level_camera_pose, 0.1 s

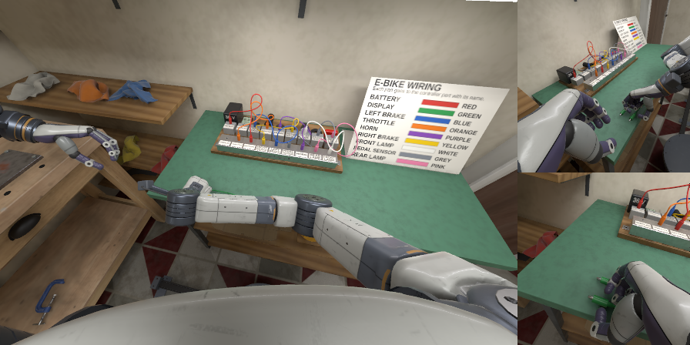R -241 528 307, -42 90 11, 26 0 97, 13, tips 18 27 106, 17 67 108, 6 43 74, -10 40 66, -21 39 59. L -426 359 320, 46 83 -31, -73 15 -67, 24, tips 15 -28 124, 21 -66 125, 4 -66 125, -12 -67 122, -27 -69 109. Base. Camera 538, 0 79 61, 100 0 0
R440632327458590511526500597013t500500500i500500500m500500500r500500500l500500500 L393590330546583469427515433024t500500500i500500500m500500500r500500500l500500500 B500500500

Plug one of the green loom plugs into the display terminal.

R440634327458590511526500597013t500499500l501500500 L393590330546583469427515433023i500500499m500501500
